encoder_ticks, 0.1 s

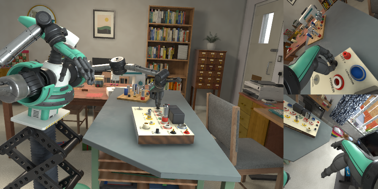R joints 131 91 -65 127 -79 104 -142, 342 -327 289, 1 0 -100, 100 0 1, 96, tips 15 -12 123, 21 106 124, 4 106 125, -13 107 122, -28 104 102. L joints 113 10 -109 49 86 -114 136, 619 183 73, -1 0 -100, 26 -97 0, 13, tips 15 -32 124, 24 -60 126, 7 -60 126, -10 -40 66, -22 -39 59. Torso joints 197. Base. Camera 683 -1038 433, -13 96 -24, 99 15 5
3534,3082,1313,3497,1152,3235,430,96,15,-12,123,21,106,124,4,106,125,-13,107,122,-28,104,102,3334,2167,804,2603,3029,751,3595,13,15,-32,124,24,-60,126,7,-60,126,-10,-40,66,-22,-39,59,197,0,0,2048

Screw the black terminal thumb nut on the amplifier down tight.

3535,3083,1313,3497,1152,3235,429,96,15,-12,123,21,106,124,4,106,125,-13,107,122,-28,104,102,3334,2167,804,2606,3029,751,3593,0,17,-50,118,22,-54,123,6,-54,122,-10,-40,63,-21,-39,57,197,0,0,2048
